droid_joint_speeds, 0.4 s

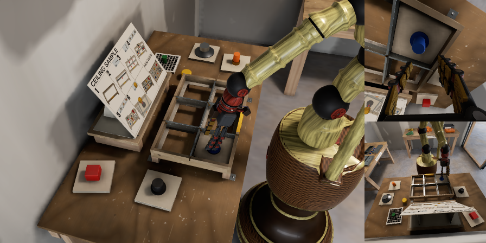R joints -27 -26 48 109 -1 31 1, 435 201 977, 28 13 -95, -45 89 -1, 62. Torso joints 158. Base. Camera 281 985 1978, 21 -63 -75, -96 -29 -2

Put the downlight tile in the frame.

[-0.27, 0.46, -0.06, -0.50, -0.28, 0.10, 0.69, 0.48, 0.000, 0.000, 0.000, 0.000]
